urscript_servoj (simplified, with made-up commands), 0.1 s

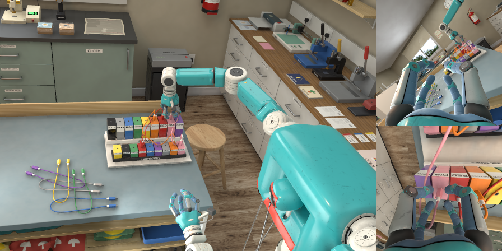R joints 35 94 -45 68 91 -88 30, 341 -716 148, -15 -11 -98, 70 -71 -2, 34, tips 0 -24 123, 23 0 123, 0 24 123, -24 0 123. L joints 59 19 -82 81 -136 -32 -72, 418 -154 183, 8 -96 26, -100 -8 0, 30, tips 0 22 123, 21 0 123, 0 -22 123, -22 0 123. Torso joints 510. Base. Camera 729 739 1123, -26 -78 -56, -96 23 12
right: servoj([0.6183, 1.6330, -0.7926, 1.1806, 1.5960, -1.5302, 0.5250])
right: rq_move(186)
right: set_thumb([0.000, -0.024, 0.123])
right: set_index([0.023, 0.000, 0.123])
right: set_middle([0.000, 0.024, 0.123])
right: set_ring([-0.024, 0.000, 0.123])
left: servoj([1.0299, 0.3400, -1.4274, 1.4153, -2.3680, -0.5571, -1.2602])
left: rq_move(194)
left: set_thumb([0.000, 0.022, 0.123])
left: set_index([0.021, 0.000, 0.123])
left: set_middle([0.000, -0.022, 0.123])
left: set_ring([-0.022, 0.000, 0.123])
set_torso([0.510])
set_base([0.000, 0.000, 0.0000])

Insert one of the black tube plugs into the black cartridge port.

right: servoj([0.6370, 1.6941, -0.7596, 1.2145, 1.6238, -1.5649, 0.5254])
right: rq_move(178)
right: set_thumb([0.000, -0.026, 0.123])
right: set_index([0.026, 0.000, 0.123])
right: set_middle([0.000, 0.025, 0.123])
right: set_ring([-0.026, 0.000, 0.124])
left: servoj([1.0294, 0.3405, -1.4271, 1.4166, -2.3681, -0.5566, -1.2612])
left: rq_move(195)
left: set_index([0.022, 0.000, 0.122])
left: set_ring([-0.023, 0.000, 0.123])
set_base([0.000, 0.000, 0.0003])
